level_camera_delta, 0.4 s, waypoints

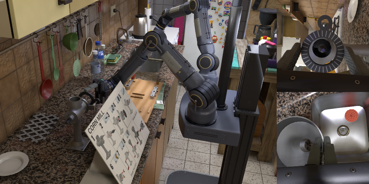R 100 645 2023, -50 86 5, 24 8 97, 4. L -222 678 1232, -59 0 -81, 0 100 0, 79. Base. Camera 853, 1 46 89, 100 -3 0

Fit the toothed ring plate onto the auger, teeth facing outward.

R500499500500500500496 L496500481500500500487 B500500500
